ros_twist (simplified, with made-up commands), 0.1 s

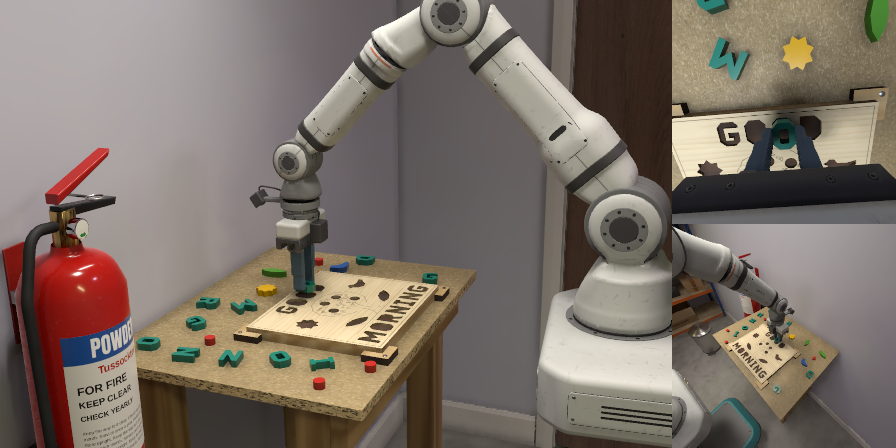R 603 -59 48, 0 0 -100, -10 -99 0, 27. Base. Camera 92 1282 579, 30 -91 -29, -95 -31 -3

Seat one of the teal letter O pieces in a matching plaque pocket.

twist: {linear: {x: -0.002, y: 0.004, z: -0.003}, angular: {x: -0.04, y: -0.05, z: -0.09}}
gripper: {position: 0.000}
cmd_vel: {linear: {x: 0.000, y: 0.000}, angular: {z: 0.00}}
